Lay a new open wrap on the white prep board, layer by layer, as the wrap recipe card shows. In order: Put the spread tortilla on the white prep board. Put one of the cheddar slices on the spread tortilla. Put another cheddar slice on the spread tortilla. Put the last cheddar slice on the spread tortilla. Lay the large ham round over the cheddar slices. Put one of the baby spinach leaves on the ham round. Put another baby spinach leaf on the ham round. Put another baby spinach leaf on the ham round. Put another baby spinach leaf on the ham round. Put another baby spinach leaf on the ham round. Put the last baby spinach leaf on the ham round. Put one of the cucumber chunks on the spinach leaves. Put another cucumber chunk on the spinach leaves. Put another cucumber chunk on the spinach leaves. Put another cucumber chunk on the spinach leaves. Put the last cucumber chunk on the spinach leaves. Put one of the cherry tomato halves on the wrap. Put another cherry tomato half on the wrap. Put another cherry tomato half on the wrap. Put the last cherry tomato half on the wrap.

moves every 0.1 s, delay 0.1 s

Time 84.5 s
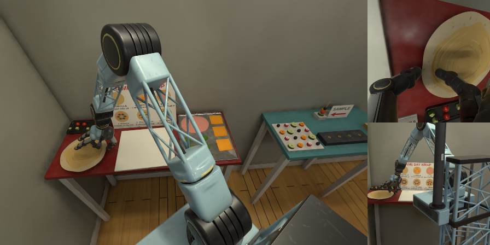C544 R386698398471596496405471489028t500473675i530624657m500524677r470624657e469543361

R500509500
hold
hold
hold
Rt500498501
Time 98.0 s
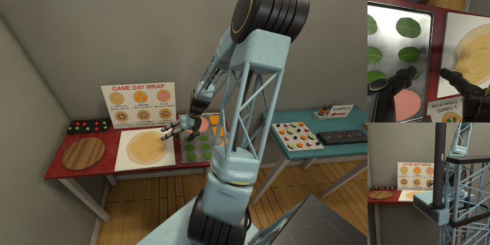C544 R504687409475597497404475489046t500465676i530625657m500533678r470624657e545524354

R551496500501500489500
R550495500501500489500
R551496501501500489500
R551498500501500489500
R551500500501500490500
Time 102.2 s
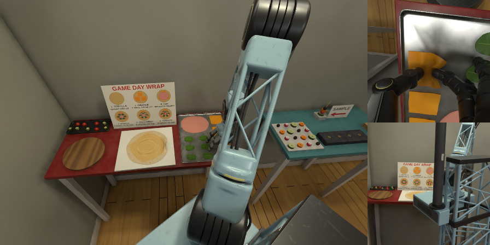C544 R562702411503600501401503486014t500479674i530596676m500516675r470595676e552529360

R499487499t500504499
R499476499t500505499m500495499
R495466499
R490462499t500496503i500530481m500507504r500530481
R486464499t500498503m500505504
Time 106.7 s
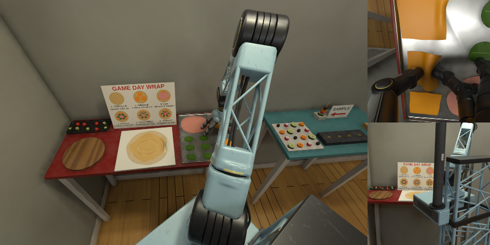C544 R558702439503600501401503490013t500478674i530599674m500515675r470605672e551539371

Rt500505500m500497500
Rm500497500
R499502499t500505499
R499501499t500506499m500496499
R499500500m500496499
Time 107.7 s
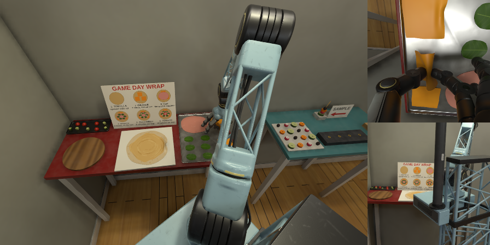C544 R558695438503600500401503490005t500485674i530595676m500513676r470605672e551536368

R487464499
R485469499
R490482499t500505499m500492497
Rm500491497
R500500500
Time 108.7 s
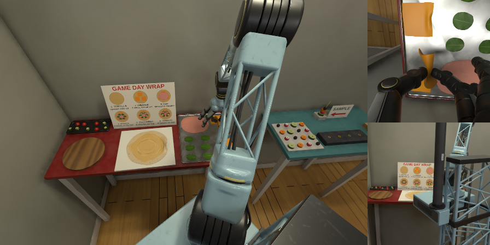C544 R553680438502600500401502490003t500486675i530595676m500513677r470605672e546527358

hold
hold
hold
hold
hold
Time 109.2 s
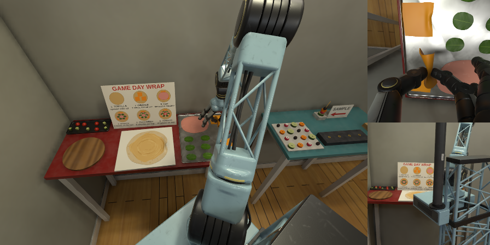C544 R553680438502600500401502490003t500486675i530595676m500513677r470605672e546527358

hold
R482501497
R464501494
R452501492
R448501491
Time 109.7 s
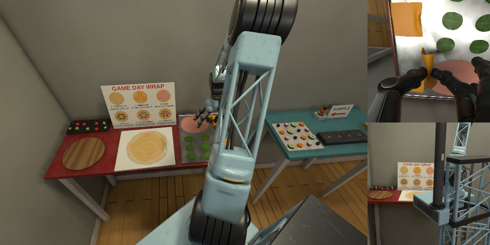C544 R543680436502600500401503490003t500486675i530594676m500513677r470605672e543526358

R446501491
R445501491500500501500
R446501490
R447501490
R446502490
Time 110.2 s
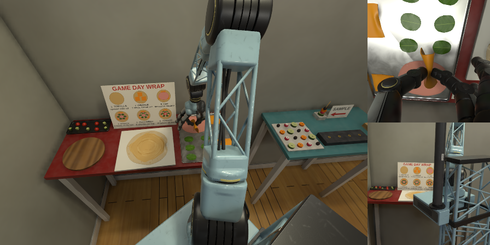C544 R514681431502600500400502491003t500486675i530594676m500513677r470605672e529524357

R445502490
R446501491
R446501491
R446501491500500501500
R446501490
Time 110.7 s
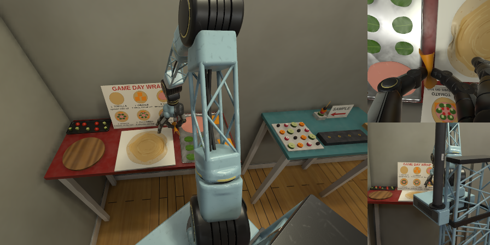C544 R485682426502600500400502490003t500486675i530594676m500513677r470605672e515524357

R446502490
R447504491
R453510493
R460517494
R464523496
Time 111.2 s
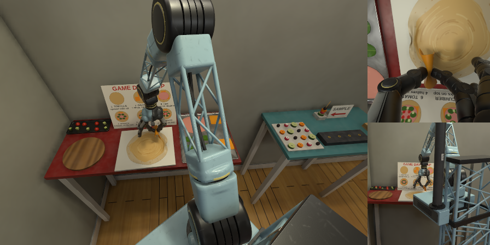C544 R458685421502600500400502491003t500486675i530594676m500513677r470605672e501527359

R467526497
R472524498
R478520498r500501499
R488511498t500501499i500508496m500495498r500506496
R496503499t500494501i500517491m500503500r500510493
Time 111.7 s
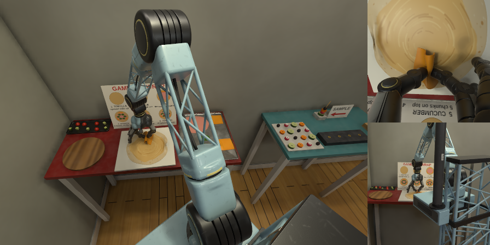C544 R443697419502600500400502490003t500486674i530595676m500513677r470605672e488536365

Rt500490501i500525485m500509501r500512491
Rt500490501i500517489m500509501r500511491
Ri500514489m500507501r500511491
Rm500503500
Rt500499500m500501500
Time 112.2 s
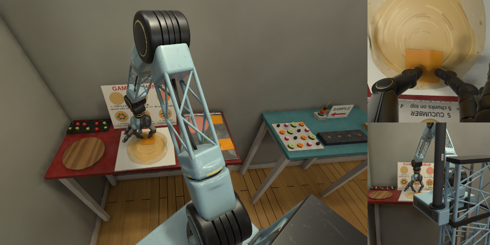C544 R443697419502600500400502490023t500476676i530622660m500523678r470622659e488537365

hold
Rr500501499
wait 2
R507487502
R516475505t500498500m500502500
R533478509t500494500m500505500
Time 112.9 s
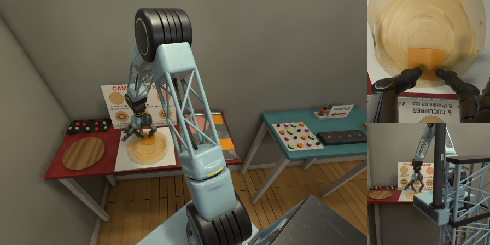C544 R445694420502600500400502490024t500475676i530625657m500523678r470625657e489536364

R547490513t500491500m500508500
R554496516499501500500t500491500m500509500
R555496516m500506500
R555496514
R554497515500501499500
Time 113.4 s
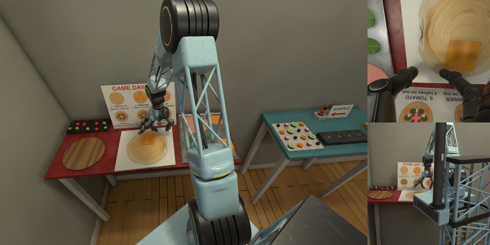C544 R470689428501600500400501491044t500465676i530625657m500533678r470625657e504530363

R555496516
R555496516
R554496516
R554497517
R553497519500501499500
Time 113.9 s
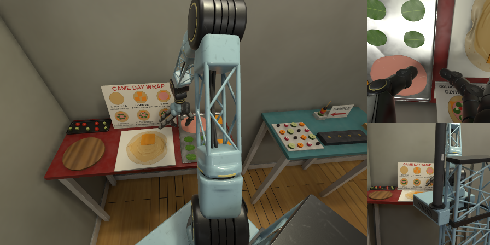C544 R499687436502600500400502492045t500465676i530625657m500533678r470625657e520529365

R553496520
R552496523
R551497525500501500500
R547498530
R545499534
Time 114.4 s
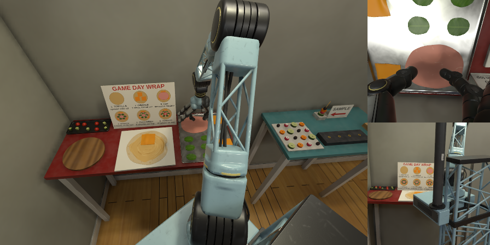C544 R527685449502600500400502493045t500465676i530625657m500533678r470625657e535532368

R544504533
R545509530
R540511523
R531510516
R516506507
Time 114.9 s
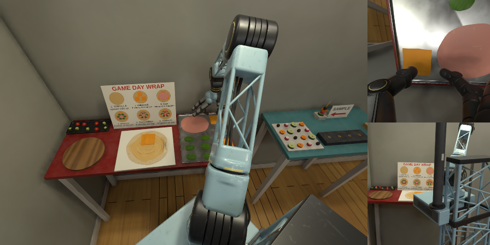C544 R550688464501600499400501493045t500465676i530625657m500533678r470625657e547543376

R505502502
R500500500501500499500
hold
R500502500
R499511500500501500500
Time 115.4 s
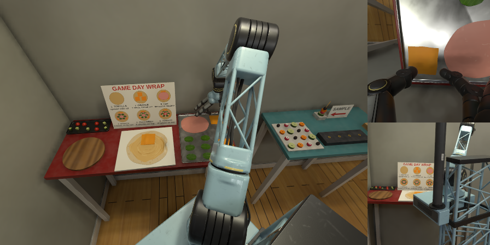C544 R553690466502600500400502493045t500465676i530625657m500533678r470625657e549545378

R499520500
R499523501
R500520500
R500517500
R500514500
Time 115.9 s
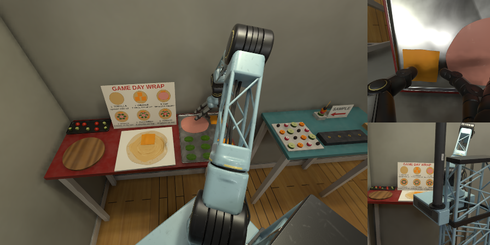C544 R552699466502600500400502494045t500465676i530625657m500533678r470625657e549550382

R500508500
Rt500502500m500498500
R501502500i500499500m500498500r500499501
R502503500t500505499i500497503m500493499r500495505
R503503500t500507498i500493506m500489497r500493506
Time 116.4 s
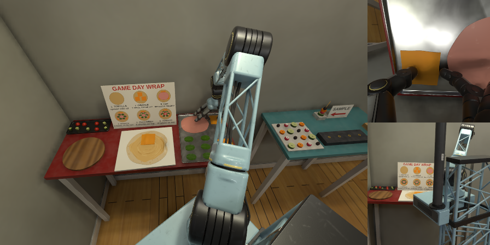C544 R552702466502600500400502494044t500465676i530624658m500533678r470624657e550552383

R503503500t500505499i500493506m500492499r500493506
R502503500t500507499i500490508m500492498r500492506
R502503499i500493505m500493499r500492506
Rt500507499i500495503m500493498r500492506
R501503500t500506499i500498501m500495499r500492505
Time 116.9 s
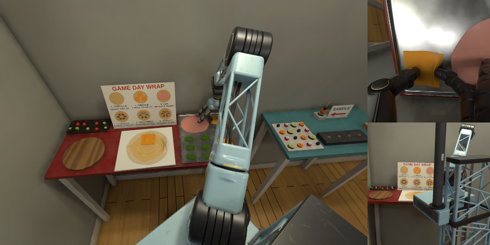C544 R554702466503600500400503494026t500472674i530609670m500521675r470613667e550552383

R501503500t500506500i500501499m500496500r500493505
R502502500m500497500r500495503
Rt500506500m500496500r500496502
R501503499t500506499m500496499r500499500
R502503499i500505497m500495499r500498501
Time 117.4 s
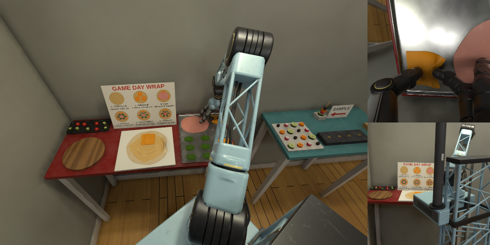C544 R555702466503600500400503494017t500476674i530603673m500517675r470603673e550552383

R502503500t500506499m500495499r500496502
hold
Rt500504500m500496500
R498501499t500504500r500497501
R499500499m500496499
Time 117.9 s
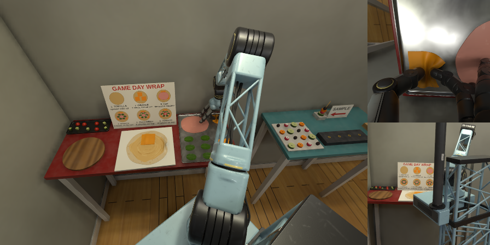C544 R556702466503600500400503494009t500480674i530608671m500513675r470600674e551552383

R499499500t500505499m500496499r500497501
R499496500t500505499m500496499r500496502
R499487500m500496499
R499475499t500504499m500496499
R495466499t500503500
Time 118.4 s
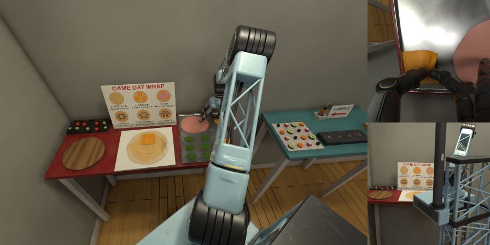C544 R556698466502600500400502494000t500486673i530608670m500508674r470595676e551551382

R490462499m500497500
R486464499t500495503i500517486m500507504r500530481
R485469499t500499502m500503503
R490482500t500501502m500500503
Rt500503501i500508493m500497501
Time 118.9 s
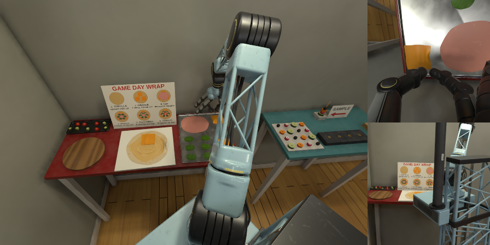C544 R550681466502600501400502494003t500485675i530618663m500512677r470620661e547541374

Rt500504500m500496500
Rt500505500m500497500
Rt500503499i500503497m500495498r500499501
R500500499500501500500t500503498m500494497r500498502
R501501495500505500500t500495499i500503497m500502498r500499501
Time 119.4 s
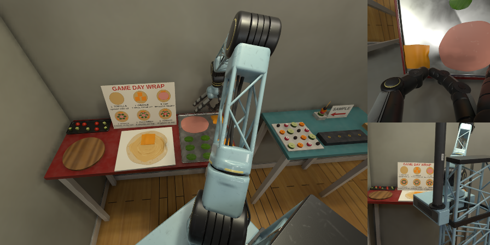C544 R550680466502600500400502494000t500488676i530621660m500508678r470624658e547540374

R502501491500510500500t500484500i500503497m500516500r500501500
R503500488500515500500t500484500m500524500r500502498
R503501485500517500500t500481500m500521501r500501499
R503502484500518500500t500487500i500503497r500501499
R503501485500518500500r500503497
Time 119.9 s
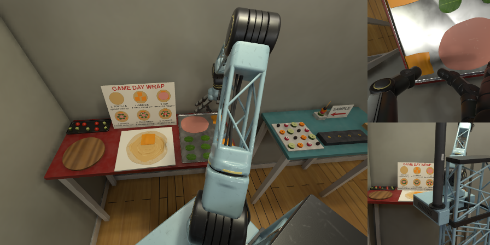C544 R551681460502600500402502518036t500470676i530619662m500530678r470622659e545538372

R504501485500518500500i500503497m500502500
R504501484500518500500i500506494
R503501485500517500500
R503501485500517500500
R503502485500518500500
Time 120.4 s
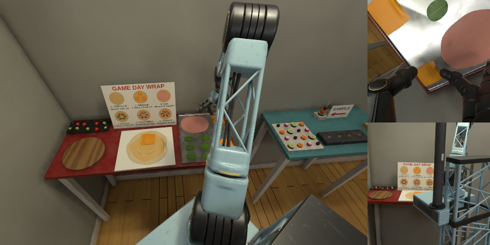C544 R553682452502600499413502550045t500465676i530618662m500533678r470622659e542534368

R504501484499518500500
R503501484499518500500
R503501485500518500500
R503502485500517500500
R504502485500517500500
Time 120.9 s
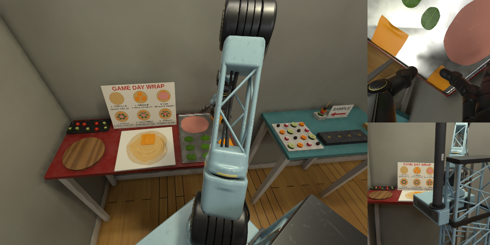C544 R555682443501600499435502576045t500465676i530619662m500533678r470622659e538531365

R503502485500518500500
R504501485500518500500
R504502485500517500500
R503503485499517500500
R503503485499518500500
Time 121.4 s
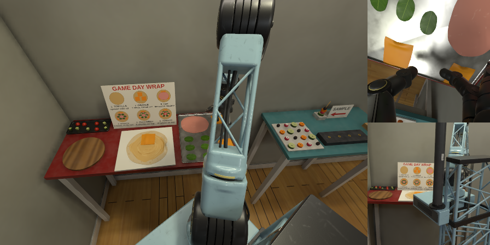C544 R557684435501600498464502593045t500465676i530619662m500533678r470622659e536528362

R504503483500517500500
R506506474500512500500
R508509466500507500500
R508511465
R506510471
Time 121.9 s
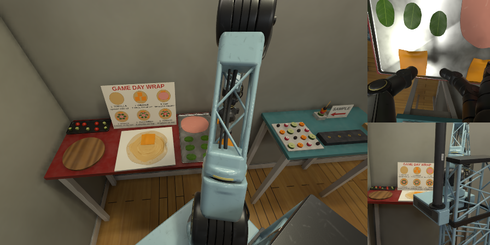C544 R560687422500600498486502599045t500465676i530619662m500533678r470622659e535526359

R503506485
hold
R500500500
hold
R501502499
